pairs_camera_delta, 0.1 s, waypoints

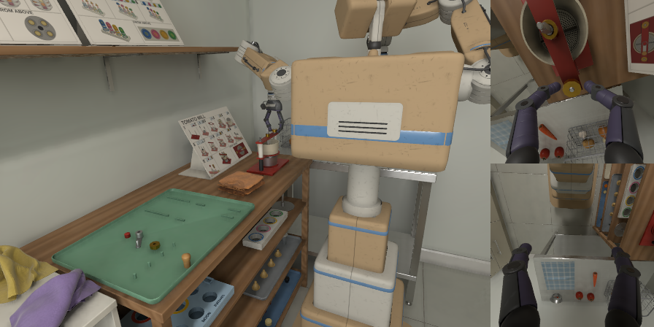R 500 -235 1180, 5 94 32, -88 -11 46, 126, tips 0 -74 146, 0 74 147. L 145 -170 1527, 5 94 32, -71 -19 68, 37, tips 0 27 146, 0 -26 146. Base. Camera 518, -5 -94 -33

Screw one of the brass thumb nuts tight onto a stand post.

R: position x=+0 y=+0 z=-1 rotation rx=+0.1 ry=+0.0 rz=+0.0 thumb thumb_x=+0 thumb_y=+0 thumb_z=+0 index index_x=+0 index_y=+0 index_z=+0 | L: position x=+0 y=+0 z=+0 rotation rx=-1.1 ry=-27.2 rz=-9.5 grip=+1 thumb thumb_x=+0 thumb_y=-1 thumb_z=+0 index index_x=+0 index_y=+0 index_z=+0 | base forward=+1 left=+0 turn_left=+0.0
